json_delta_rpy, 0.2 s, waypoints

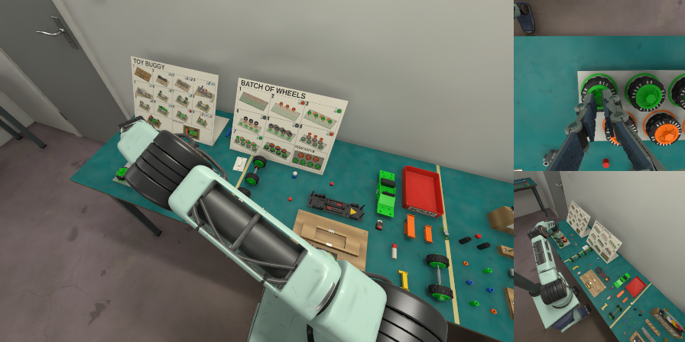R 269 613 62, 0 1 -100, -27 96 1, 12. Base. Camera -14 157 767, 53 20 -82, 35 -94 0

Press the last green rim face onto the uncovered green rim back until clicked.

{"arm": {"position": {"x": 0.4, "y": -1.0, "z": -1.0}, "rotation": {"roll": -0.2, "pitch": 0.1, "yaw": 0.0}, "grip": 0.05}}
